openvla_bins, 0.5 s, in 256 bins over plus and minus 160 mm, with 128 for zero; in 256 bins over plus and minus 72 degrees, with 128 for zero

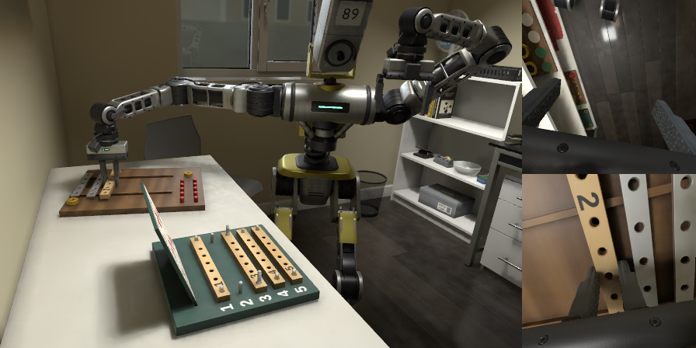R -469 19 1173, -4 94 35, -98 3 -19, 23. L 362 -170 969, -4 94 35, 100 5 -2, 110. Base. Camera 486, 4 -94 -35

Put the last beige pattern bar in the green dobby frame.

135 106 115 128 128 128 0 128 128 128 128 128 128 255 128 128 128
